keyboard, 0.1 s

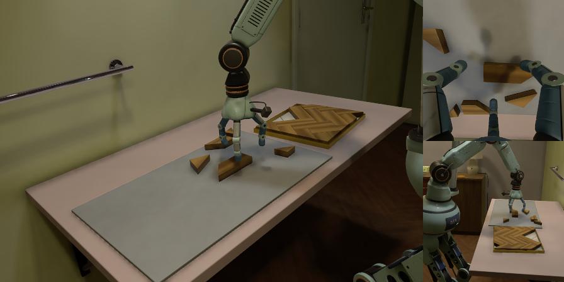R 47 414 892, 2 100 -1, -95 1 -30, 104, tips 0 -60 146, 52 30 146, -52 30 146. Base. Camera 478, -4 40 92, 100 9 0

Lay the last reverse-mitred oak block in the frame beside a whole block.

> a4 f3 s6 e1
